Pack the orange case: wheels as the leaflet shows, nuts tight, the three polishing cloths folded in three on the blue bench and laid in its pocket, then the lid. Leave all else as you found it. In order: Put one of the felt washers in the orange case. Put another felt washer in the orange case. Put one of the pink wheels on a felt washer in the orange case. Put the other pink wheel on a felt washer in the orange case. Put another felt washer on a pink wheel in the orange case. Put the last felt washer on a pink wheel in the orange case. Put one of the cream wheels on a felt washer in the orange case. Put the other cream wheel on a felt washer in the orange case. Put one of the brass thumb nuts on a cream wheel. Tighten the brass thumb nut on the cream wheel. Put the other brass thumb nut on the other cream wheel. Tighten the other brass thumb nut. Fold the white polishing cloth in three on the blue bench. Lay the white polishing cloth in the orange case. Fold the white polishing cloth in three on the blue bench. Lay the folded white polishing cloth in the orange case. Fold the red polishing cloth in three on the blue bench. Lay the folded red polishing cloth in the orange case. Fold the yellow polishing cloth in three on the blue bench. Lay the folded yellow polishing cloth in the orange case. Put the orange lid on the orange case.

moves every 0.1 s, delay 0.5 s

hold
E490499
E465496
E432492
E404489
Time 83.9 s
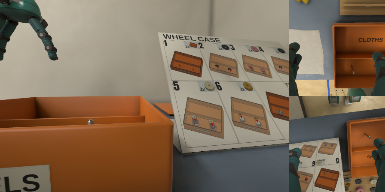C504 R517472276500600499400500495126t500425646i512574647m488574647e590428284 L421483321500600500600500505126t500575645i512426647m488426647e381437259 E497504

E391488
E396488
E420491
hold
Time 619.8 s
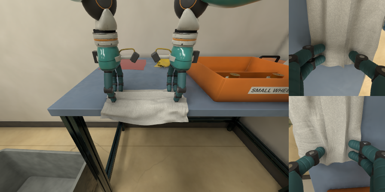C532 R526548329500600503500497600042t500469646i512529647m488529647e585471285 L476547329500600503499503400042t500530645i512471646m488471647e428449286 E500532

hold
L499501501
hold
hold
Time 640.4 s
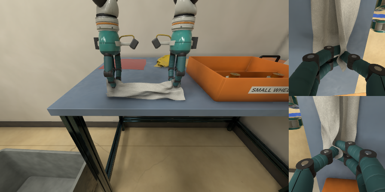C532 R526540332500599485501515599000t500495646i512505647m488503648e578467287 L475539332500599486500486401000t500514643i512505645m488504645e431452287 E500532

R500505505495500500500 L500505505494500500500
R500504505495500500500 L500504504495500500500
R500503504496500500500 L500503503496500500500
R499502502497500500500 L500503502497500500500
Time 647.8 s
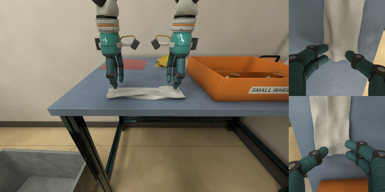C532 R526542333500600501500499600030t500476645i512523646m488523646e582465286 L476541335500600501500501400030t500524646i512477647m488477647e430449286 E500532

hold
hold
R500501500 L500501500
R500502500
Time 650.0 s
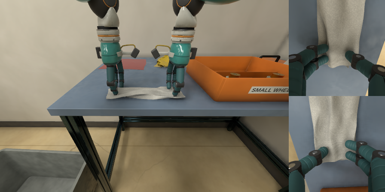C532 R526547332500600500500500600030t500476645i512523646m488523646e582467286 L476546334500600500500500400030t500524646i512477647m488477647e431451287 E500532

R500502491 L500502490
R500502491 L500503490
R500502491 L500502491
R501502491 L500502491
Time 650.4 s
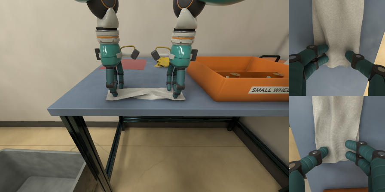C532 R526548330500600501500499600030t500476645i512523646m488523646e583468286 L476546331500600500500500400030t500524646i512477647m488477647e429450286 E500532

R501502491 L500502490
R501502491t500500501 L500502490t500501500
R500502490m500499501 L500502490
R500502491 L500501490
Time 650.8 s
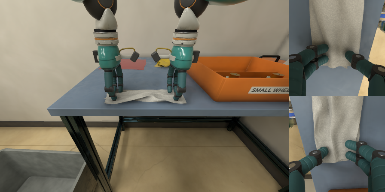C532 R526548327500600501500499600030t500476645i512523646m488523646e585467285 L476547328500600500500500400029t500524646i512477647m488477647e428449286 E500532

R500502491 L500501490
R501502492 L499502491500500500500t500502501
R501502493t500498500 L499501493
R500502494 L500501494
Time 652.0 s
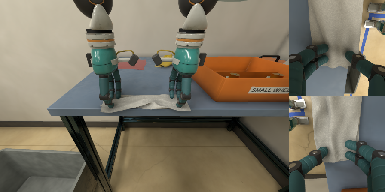C532 R526547318500600501500499600030t500475646i512523646m488523647e589466284 L476547318500600501500501400030t500524645i512477647m488477647e426445284 E500532

R500500499t500491500i500508500m500509499 L500500500t500510500i500491500m500491500
R500498499500500500500t500489500m500511500 L500497499t500512500i500490499m500489499
R500494499501500500500t500489500m500510500 L500494499501500500500i500490499m500489499
R500491498502500499500t500497500m500504501 L500491499502500500500t500502500i500496500m500495500
R500490497502500499500t500501500m500500501 L499491498503500500500t500498500i500500501m500500501
R500491497503500500500t500504499i500498500m500498500 L500491498503500500500
R500494497505500500500t500508498i500494499m500494499 L500494497504500500500i500502500m500502500
R500497496506500500500t500501500i500501500m500499500 L500496496506500500500
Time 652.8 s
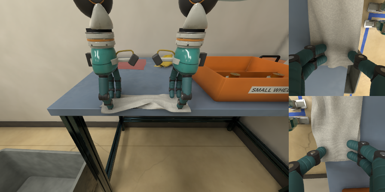C532 R526547318500600500500500600041t500469646i512527646m488528646e589466284 L476546318500600500500500400042t500531646i512471647m488472647e425444284 E500532

R500498494507500500500 L500498495508500500500
R500498493508500500500 L500498494509500500500
R500498493509500500500 L501497493509500500500e507484495
R500497493509500500500 L501497493509500500500
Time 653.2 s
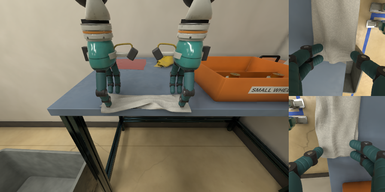C532 R526543317500600505500495600046t500468645i512530646m488532647e591463283 L476542317500600505500505400048t500533646i512468647m488468647e424439282 E500532

R500497493510500500500 L500498492510500500500
R500498493510500500500 L500498492510500500500
R500498492510500500500 L501498493510500500500
R500499493510501500500e501498499 L500499494510500500500
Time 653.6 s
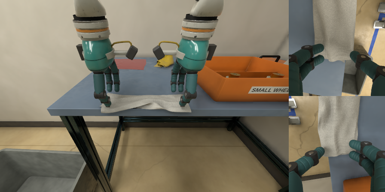C532 R526542314500599515500485599045t500468645i512530646m488530647e593461282 L476541315500599516500516401047t500533646i512469647m488469646e425435281 E500532

R500501494510501500500 L500501494510500500500
R500503495510500499500 L500502495510500500500
R500505495510500499500 L501503495510500500500
R500504496510500500500 L501503495511500500500
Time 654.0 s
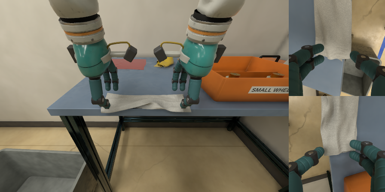C532 R526540311500595531500469595046t500468645i512531646m488531647e596460280 L476539312500595532500532405047t500533646i512469647m488469646e428429279 E500532

R500504495510500500500 L500504495511500499500
R500503495510500500500 L500504496510500499500
R500503495510500500500 L500504496510500500500
R501504495510500499500 L500504495510500500500
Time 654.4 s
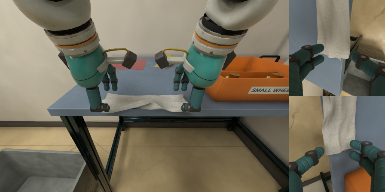C532 R526541309501589546500454589046t500468645i512531646m488531647e595462281 L476540309500589545499545411047t500533646i512469647m488469646e428431280 E500532

R500504496510500499500 L500504495510500500500e512514507
R500504495510500500500 L500504495510499500500e514515507
R500504495510500500500 L500504495510499500500
R499504495511500500500 L500503495510500500500
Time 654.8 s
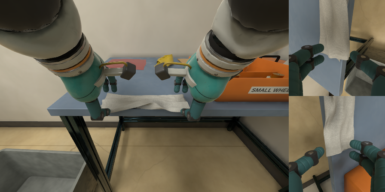C532 R526542307501581559501441581046t500468645i512531646m488531647e594466281 L476541308500581559500559419047t500533646i512469647m488469646e429437283 E500532

R500506496510500500500e490515502 L500505495510500500500
R500507497510500500500e490515502 L500508496510500500500
R501509497510500500500e490517501 L500510497510500500500
R501511498509500500500 L500510497510500500500
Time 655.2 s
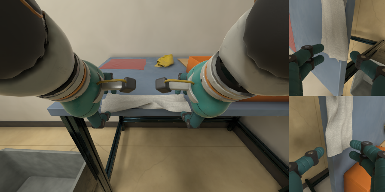C532 R526543305501573569500431573046t500468645i512531646m488531647e592471282 L476542306500572569500569428047t500533646i512469647m488469646e433442285 E500532

R500510499508500499500 L500510498509500500500
R500509499508500499500 L500509500508500500500
R500508502506500500500 L500508502505500500500
R500507507503500500500 L500507506503500500500e508505500
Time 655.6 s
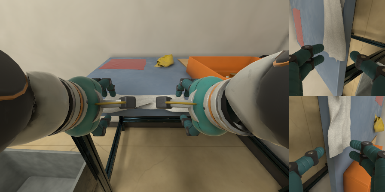C532 R526545304500559580501420559046t500468645i512531646m488531647e588480283 L476545304500559581500581441047t500533646i512469647m488469646e440454288 E500532

R500505510501500500500 L500505510e506498500
R500503510 L500503511e502496500
R500502510 L500502509e500496500
R500501508 L500501508e500496500
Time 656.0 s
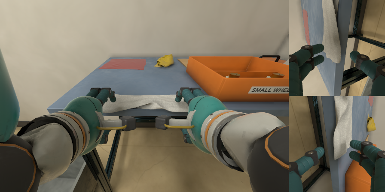C532 R526549303501549587500413549046t500468645i512531646m488531647e585486283 L476549304501548587500587452047t500533646i512469647m488469646e444464289 E500532

R500500505 L500501505
hold
hold
hold
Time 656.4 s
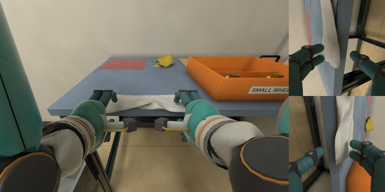C532 R526551308501547588500412547046t500468645i512531646m488531647e585486283 L476551308501547588500588453047t500533646i512469647m488469646e446463289 E500532

R500501500
R500503500 L500502500
R500504500 L500504500
R500504499 L500504500
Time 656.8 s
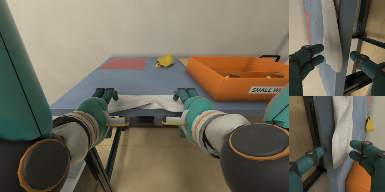C532 R526551309501547588500412547046t500468645i512531646m488531647e585485283 L476551310500547588500588453047t500533646i512469647m488469646e446462289 E500532

R500503499 L500502500
R500502500 L500502500
hold
R500501500
hold
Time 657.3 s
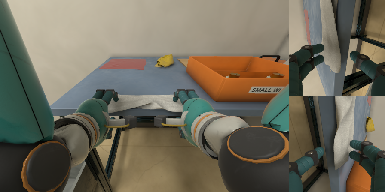C532 R526553309501547588500412547046t500468645i512531646m488531647e585486283 L476552310500547588500588453047t500533646i512469647m488469646e446463289 E500532

hold
R500501500
hold
L500501500
hold
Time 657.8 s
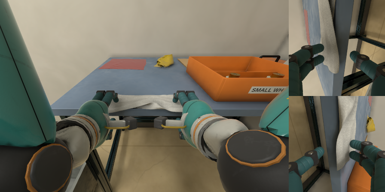C532 R526553309501547588500412547046t500468645i512531646m488531647e585487283 L476553310500547588500588453047t500533646i512469647m488469646e446464289 E500532

L500500500
R500501500
L500500500
hold
hold
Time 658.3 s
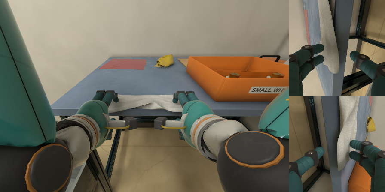C532 R526554309501547588500412547046t500468645i512531646m488531647e585487283 L476553310500547588500588453047t500533646i512469647m488469646e446464289 E500532

hold
R500501500 L500501500
hold
R500501500
R500501500 L500501500
hold
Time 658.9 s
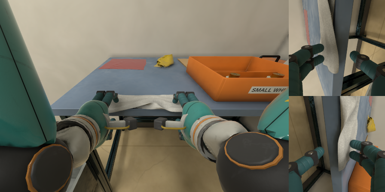C532 R526554309501547588500412547046t500468645i512531646m488531647e585487282 L476553310501547588500588453047t500533646i512469647m488469646e446464289 E500532

R500501500
R500501500
R500502500
L500501500
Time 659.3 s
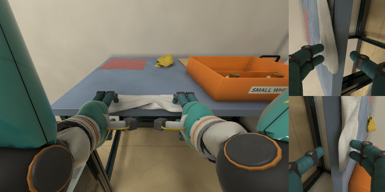C532 R526554309501547588500412547046t500468645i512531646m488531647e585487282 L476553310501547588500588453047t500533646i512469647m488469646e447464289 E500532

hold
R500501500
L500501500
R500502500
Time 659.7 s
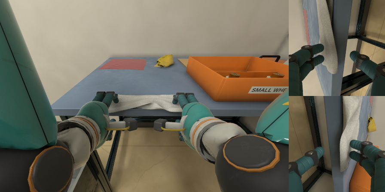C532 R526555309501547588500412547046t500468645i512531646m488531647e585488282 L476553310500547588500588453047t500533646i512469647m488469646e447464289 E500532

hold
hold
hold
R500500500t500505500i500496500m500495500 L501500499t500495500i500505500m500505500e506498499
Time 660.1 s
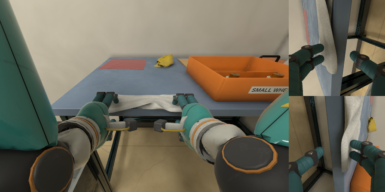C532 R526555309501547588500412547046t500468645i512531646m488531647e585488282 L476554310500547588500588453047t500533646i512469647m488469646e447464289 E500532

R500499500
R500498499501500500500t500505500i500495500m500495500 L501500499500499500500t500495500i500505500m500505500
R500498499t500505500i500495500m500494499 Lt500495500i500505500m500505500
R500498499t500505500i500495500m500494499 L499500499t500495500i500505500m500505500
R500497499t500505500i500495500m500494500 Lt500495500i500505500m500505500
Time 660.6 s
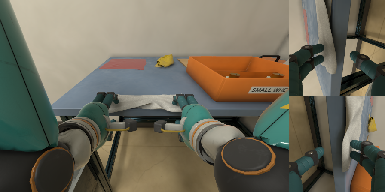C532 R526556309501547588500412547046t500468645i512531646m488532647e585488282 L476554310500547588500588453046t500533646i512469647m488469646e448464289 E500532

R500497499t500505500i500495500m500495500 L500499499t500495500i500505500m500505500
R500497499t500505500i500495500m500495500 L500498498t500495500i500505500m500505500
Rt500505500i500495500m500494500 L500498498t500495500i500506500m500506500
R500497500t500505500i500495500m500495500 L500498499t500495500i500506500m500506500
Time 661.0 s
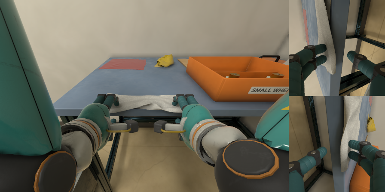C532 R526555309501547589500411547036t500475645i512527647m488527647e585488282 L476554309500547588500588453034t500526646i512475647m488474647e449464289 E500532

R500497499t500505500i500495500m500494500 L500497499t500495500i500506500m500506500
R500497499t500505500i500495500m500494500 L500497499t500495500i500507499m500507499
R500497499t500505500i500495500m500494500 L500498499t500495500i500507499m500507499
R500497499t500505500i500494500m500494499 L500498499t500495500i500507499m500507499
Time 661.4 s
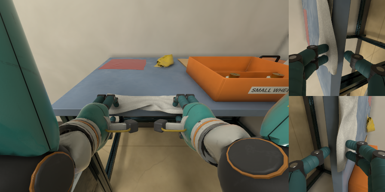C532 R526554309501547588500412547026t500480645i512523647m488523647e585488282 L476553309500547588500588453026t500521646i512478647m488477647e449464289 E500532

R500498499t500505500i500494500m500493499 L500498499t500495500
R500498500t500505500i500494500m500494500 L500498499t500495500i500506500m500506500
Rt500505500i500494500m500494500 Lt500495500i500506500m500506500
Rt500506499i500493499m500494499 Lt500495500i500506500m500506500
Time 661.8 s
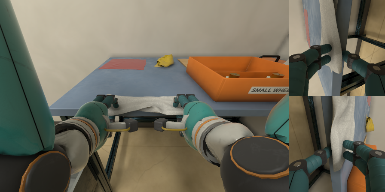C532 R526553308501547588500412547014t500486645i512517647m488517647e585487282 L476552308500547588500588453013t500514646i512484647m488483647e449463289 E500532

R500500501t500507499i500493499m500492499 L500500500t500494500i500508499m500507499
Rt500508499i500492499m500492499 Lt500493499i500509498m500509498
Ri500497499m500497499 Lt500495497i500507497m500507497
Rt500509496i500491496m500491496 Lt500488494i500512495m500512495
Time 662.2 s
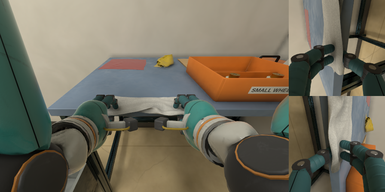C532 R526552308501547588500412547005t500490646i512512647m488512648e585487282 L476551308500547588500588453003t500509646i512489647m488488647e449462289 E500532

Rt500516492i500486494m500486494 Lt500482491i500517493m500516493
Rt500520489i500482492m500482492 Lt500481490i500518492m500517492
Rt500519490 Lm500517493
Rm500483493
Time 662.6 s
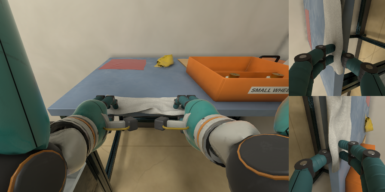C532 R526551307501547588500412547002t500491647i512510648m488511649e585487282 L476551308500547588500588453001t500507647i512490649m488489649e449462289 E500532

hold
hold
R500500502499500500500 L500500499498501500500
R500496501 L500496498
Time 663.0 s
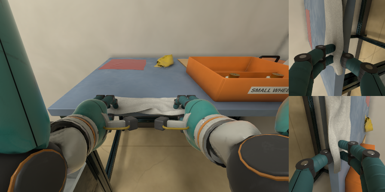C532 R526551307501546589500411546000t500494646i512510648m488510648e585487282 L476550308500546589500589454000t500506646i512490648m488490648e449462289 E500532

R500491501498500500500e502489502 L499491498498501500500t500482491
R501485502497500500500e504484502 L499487499497500500500
R500479504496500500500e507478501 L500480503495500500500
R500477505494500500500e509475500 L500477506493500500500
R500475507492500500500e511471499 L500474508492500500500
